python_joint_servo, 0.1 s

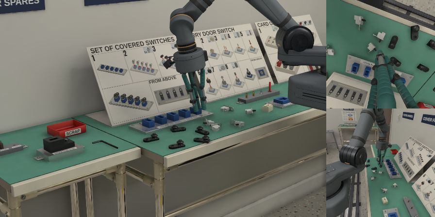R joints -33 -22 35 101 -19 64 158, 385 343 77, -9 -18 -98, -87 50 -1, 16. Torso joints 719. Base. Camera -892 1603 601, 73 -63 -28, -66 -75 -2
arm.servo_j([-0.576, -0.375, 0.611, 1.771, -0.338, 1.121, 2.763])
arm.gripper.move(0.016)
torso.move(0.719)
base.move(0.000, 0.000, 0.000)

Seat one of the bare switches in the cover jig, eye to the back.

arm.servo_j([-0.596, -0.336, 0.636, 1.743, -0.356, 1.149, 2.970])
